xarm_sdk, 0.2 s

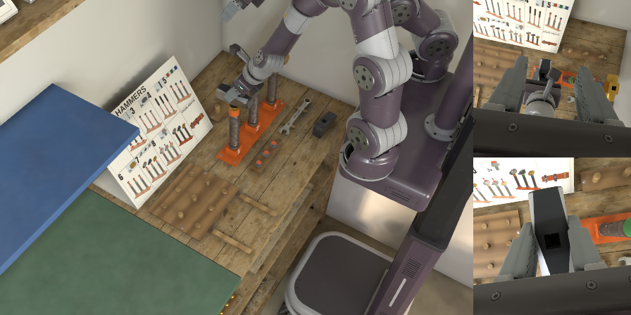R 533 36 289, 53 0 -85, 1 -100 1, 37. L 532 38 593, 52 0 -86, 1 -100 0, 54. Base. Camera -85 1026 1452, 32 -53 -79, -85 -53 1
right.set_servo_cartesian([533.4, 35.6, 288.9, 179.7, -32.1, 0.5])
right.set_gripper_position(331)
left.set_servo_cartesian([531.5, 38.3, 592.6, 179.8, -31.1, 0.7])
left.set_gripper_position(487)
base.move(0.0, 0.0, 0.0)

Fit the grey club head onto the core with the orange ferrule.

right.set_servo_cartesian([532.2, 34.6, 276.0, 179.6, -32.0, 1.6])
right.set_gripper_position(0)
left.set_servo_cartesian([531.2, 38.1, 592.7, 179.9, -31.1, 0.6])
base.move(0.0, -0.1, 0.0)
